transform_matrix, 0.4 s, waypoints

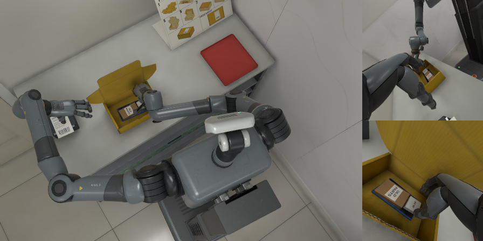R 539 93 83, 1 0 -100, 100 9 0, 51, tips 17 13 124, 27 80 125, 6 80 125, -16 80 121. L 506 385 253, -4 -21 -98, 17 96 -21, 96, tips 17 13 122, 29 -102 125, 6 -107 125, -18 -107 121. Base. Camera -85 245 1572, 28 -18 -94, -44 -90 4
right matrix: -0.093 0.996 0.005 0.539 0.996 0.093 -0.004 0.093 -0.004 0.005 -1.000 0.083; gripper: 0.051; thumb: 0.017 0.013 0.124; index: 0.027 0.080 0.125; middle: 0.006 0.080 0.125; ring: -0.016 0.080 0.121
left matrix: -0.985 0.169 -0.038 0.506 0.173 0.963 -0.207 0.385 0.002 -0.210 -0.978 0.253; gripper: 0.096; thumb: 0.017 0.013 0.122; index: 0.029 -0.102 0.125; middle: 0.006 -0.107 0.125; ring: -0.018 -0.107 0.121
base: 0.000 0.000 0.000

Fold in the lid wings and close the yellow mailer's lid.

right matrix: -0.094 0.996 0.004 0.538 0.996 0.094 -0.004 0.094 -0.005 0.004 -1.000 0.130; index: 0.027 0.081 0.125
left matrix: -0.985 0.168 -0.039 0.506 0.172 0.963 -0.207 0.385 0.002 -0.211 -0.978 0.257; gripper: 0.095; index: 0.029 -0.106 0.123; middle: 0.006 -0.107 0.124
